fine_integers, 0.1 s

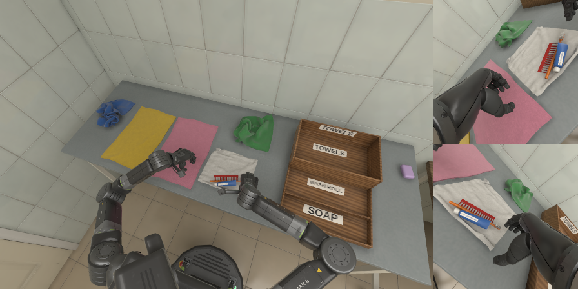R 486 -105 76, 1 0 -100, 98 22 1, 77, tips 15 0 125, 21 93 125, 4 91 125, -12 91 122, -28 94 108. L 505 187 94, 1 0 -100, -95 32 -1, 35, tips 15 -21 124, 21 -71 125, 4 -72 126, -12 -72 122, -28 -74 109. Base. Camera 140 -170 1010, 48 24 -84, 35 -94 -7
48582,-10491,7588,19635,24471,112,7725,1484,-28,12468,2078,9254,12512,413,9139,12522,-1235,9102,12167,-2804,9358,10761,50460,18678,9392,-18346,25433,-135,3535,1541,-2134,12447,2132,-7150,12547,368,-7189,12563,-1233,-7227,12168,-2761,-7437,10928,0,0,0

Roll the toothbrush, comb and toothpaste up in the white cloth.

48479,-10384,7378,19629,24469,108,6902,1484,372,12468,2078,8654,12512,413,8639,12522,-1235,8702,12167,-2704,8858,10961,50110,17870,8874,-18521,25319,-131,3390,1531,-2150,12444,2138,-7205,12550,365,-7180,12566,-1236,-7217,12171,-2759,-7415,10928,2,-9,-1
